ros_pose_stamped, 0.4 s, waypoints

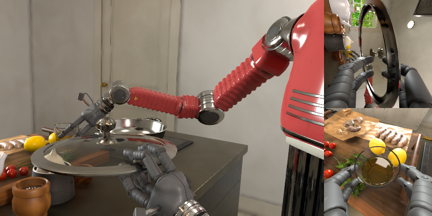R 631 -570 93, 70 -20 -68, -28 -96 0, 94, tips 18 -55 147, 18 55 147, -18 55 147, -18 -55 147. L 490 -60 174, 46 -80 39, -19 34 92, 18, tips 18 17 146, 18 -18 146, -18 -17 146, -18 17 146. Camera 589 512 379, -25 -95 -17, -97 25 4
right_pose: {position: {x: 0.6312, y: -0.5702, z: 0.0933}, orientation: {x: 0.909, y: -0.128, z: 0.393, w: 0.056}}
right_gripper: {position: 0.0941}
right_thumb: {thumb_x: 0.0183, thumb_y: -0.0548, thumb_z: 0.1466}
right_index: {index_x: 0.0184, index_y: 0.0552, index_z: 0.1468}
right_middle: {middle_x: -0.0184, middle_y: 0.0551, middle_z: 0.1467}
right_ring: {ring_x: -0.0184, ring_y: -0.0548, ring_z: 0.1466}
left_pose: {position: {x: 0.4901, y: -0.0602, z: 0.1741}, orientation: {x: 0.535, y: 0.144, z: 0.213, w: 0.805}}
left_gripper: {position: 0.0183}
left_thumb: {thumb_x: 0.0185, thumb_y: 0.0167, thumb_z: 0.1463}
left_index: {index_x: 0.0184, index_y: -0.0175, index_z: 0.1459}
left_middle: {middle_x: -0.0184, middle_y: -0.0172, middle_z: 0.1458}
left_ring: {ring_x: -0.0184, ring_y: 0.0170, ring_z: 0.1461}

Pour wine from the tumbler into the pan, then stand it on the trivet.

right_pose: {position: {x: 0.6440, y: -0.5731, z: 0.0785}, orientation: {x: 0.908, y: -0.128, z: 0.394, w: 0.056}}
right_gripper: {position: 0.0828}
right_thumb: {thumb_x: 0.0183, thumb_y: -0.0518, thumb_z: 0.1467}
right_index: {index_x: 0.0184, index_y: 0.0467, index_z: 0.1468}
right_middle: {middle_x: -0.0184, middle_y: 0.0468, middle_z: 0.1467}
right_ring: {ring_x: -0.0184, ring_y: -0.0471, ring_z: 0.1466}
left_pose: {position: {x: 0.4896, y: -0.0604, z: 0.1765}, orientation: {x: 0.526, y: 0.141, z: 0.214, w: 0.811}}
left_gripper: {position: 0.0033}
left_thumb: {thumb_x: 0.0184, thumb_y: -0.0066, thumb_z: 0.1348}
left_index: {index_x: 0.0184, index_y: 0.0165, index_z: 0.1288}
left_middle: {middle_x: -0.0184, middle_y: 0.0159, middle_z: 0.1287}
left_ring: {ring_x: -0.0184, ring_y: -0.0170, ring_z: 0.1277}
